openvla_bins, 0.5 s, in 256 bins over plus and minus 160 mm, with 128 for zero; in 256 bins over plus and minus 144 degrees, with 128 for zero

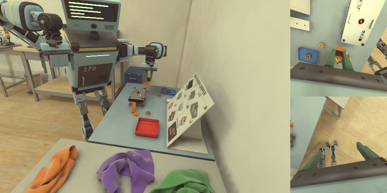R -423 -137 744, -6 89 44, -80 22 -56, 110. L 26 -128 1115, -7 89 44, -99 -12 10, 21. Base. Camera 531, 7 -89 -45

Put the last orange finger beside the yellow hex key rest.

128 128 128 128 128 128 255 136 178 169 128 128 128 23 128 128 128
